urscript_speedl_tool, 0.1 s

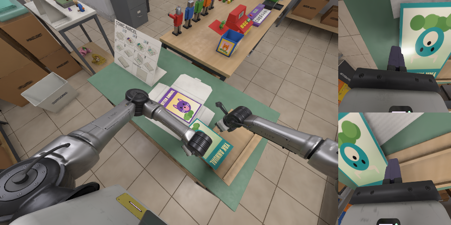R 290 619 212, -7 99 10, 84 0 54, 0. L 109 619 94, -5 100 8, 84 0 54, 0. Base. Camera 1527, 0 90 43, 100 0 0

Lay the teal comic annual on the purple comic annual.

speedl(in_tool([-0.018, -0.020, 0.048, 0.08, -0.12, -0.55]), a=5) # right
rq_move(252) # right
speedl(in_tool([-0.122, -0.001, 0.038, 0.04, -0.02, -0.49]), a=5) # left
rq_move(255) # left
set_base([0.000, 0.000, 0.00])
